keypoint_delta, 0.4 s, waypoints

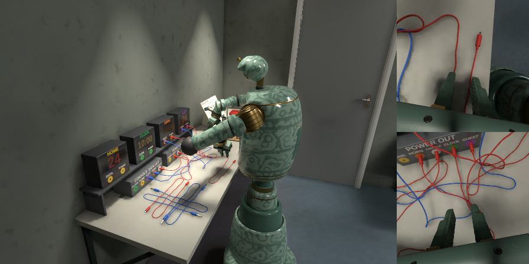R 61 541 1494, -37 91 16, 39 0 92, 26. L 162 657 1351, 22 90 38, 87 0 -49, 25. Base. Camera 753, -1 34 94, 100 2 0

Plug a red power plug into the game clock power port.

R500500499500500501500500501 L500500500 B466466499
